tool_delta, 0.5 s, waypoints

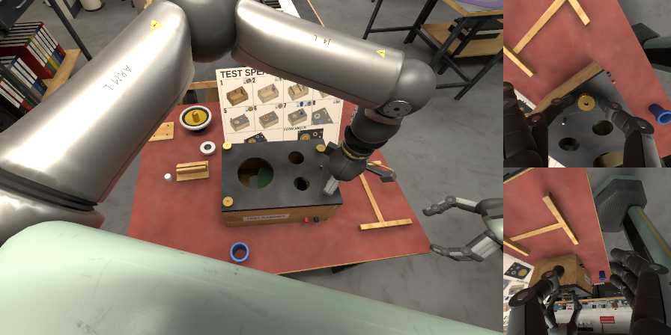R 428 509 147, -57 82 7, -12 0 -99, 70, tips 0 -45 145, 23 44 147, 0 43 147, -23 43 147. L 209 509 269, 0 100 1, -59 0 -81, 35, tips 0 27 145, 23 -103 129, 0 -25 147, -23 -100 132. Base. Camera 1472, 0 85 53, 100 0 0

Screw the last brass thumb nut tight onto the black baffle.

R500500500500500500501t500500500i500500500m500500500r500501500 L500500500500500500482t500490500i500500500m500511500r500496496 B500500500
